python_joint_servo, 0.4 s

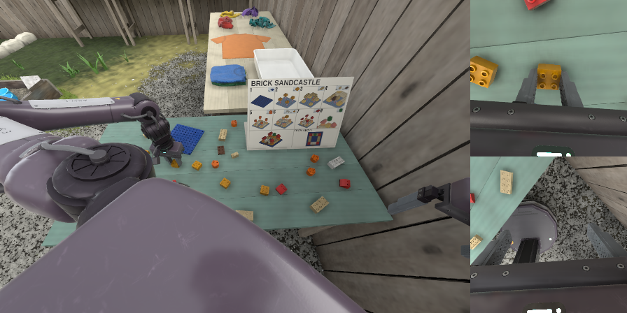R joints 150 46 -129 124 -76 37 158, 390 -210 268, 0 0 -100, 0 -100 0, 110. L joints 73 114 -99 122 -65 -7 128, 227 478 20, 0 0 -100, -53 85 0, 30. Torso joints 637. Base. Head 39 55. Camera 108 47 596, 44 36 -82, 63 -78 0
right.servo_j([2.618, 0.802, -2.253, 2.157, -1.328, 0.637, 2.760])
right.gripper.move(0.110)
left.servo_j([1.282, 1.998, -1.736, 2.133, -1.141, -0.123, 2.228])
left.gripper.move(0.030)
torso.move(0.637)
base.move(0.000, 0.000, 0.000)
head.move(0.684, 0.967)

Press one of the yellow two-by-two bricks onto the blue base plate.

right.servo_j([2.617, 0.801, -2.253, 2.156, -1.327, 0.637, 2.760])
left.servo_j([1.291, 1.982, -1.673, 2.119, -1.206, -0.089, 2.223])
left.gripper.move(0.000)
head.move(0.682, 0.967)
